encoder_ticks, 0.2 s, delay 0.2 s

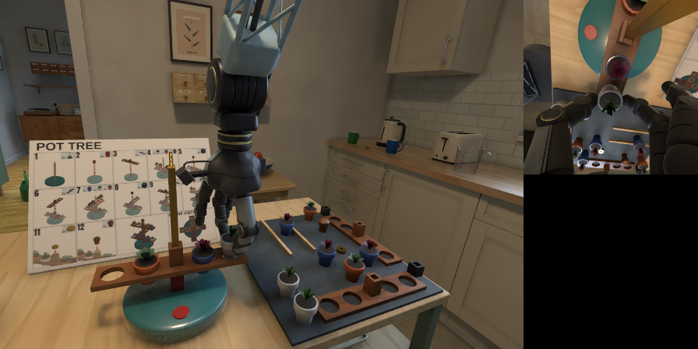R joints -37 41 -30 107 31 39 -7, 679 150 130, 3 0 -100, 100 -8 3, 38, tips 0 -33 176, 30 94 176, 0 29 178, -30 95 176. Torso joints 616. Camera 285 389 399, 75 -59 -29, -60 -80 5
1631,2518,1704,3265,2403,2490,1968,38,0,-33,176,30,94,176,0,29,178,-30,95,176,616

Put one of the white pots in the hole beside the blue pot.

1646,2540,1721,3261,2413,2471,1959,23,0,-28,174,30,99,174,0,21,176,-30,98,175,616
